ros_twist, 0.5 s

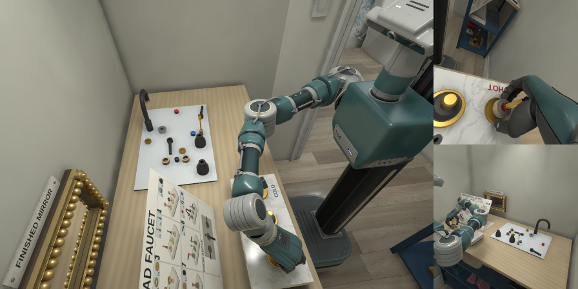R 393 291 85, 1 2 -100, -90 43 0, 40, tips 15 19 125, 24 74 125, 6 74 125, -10 40 66, -21 39 60. Base. Camera 566 456 717, -7 -67 -74, -99 12 -2

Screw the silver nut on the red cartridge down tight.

twist: {linear: {x: -0.001, y: -0.001, z: -0.001}, angular: {x: 0.00, y: 0.00, z: 0.00}}
gripper: {position: 0.016}
thumb: {thumb_x: 0.003, thumb_y: 0.026, thumb_z: -0.003}
index: {index_x: -0.002, index_y: -0.014, index_z: -0.001}
middle: {middle_x: 0.000, middle_y: -0.014, middle_z: -0.002}
ring: {ring_x: 0.000, ring_y: 0.000, ring_z: -0.004}
little: {little_x: 0.000, little_y: 0.000, little_z: -0.003}
cmd_vel: {linear: {x: 0.000, y: 0.000}, angular: {z: 0.000}}
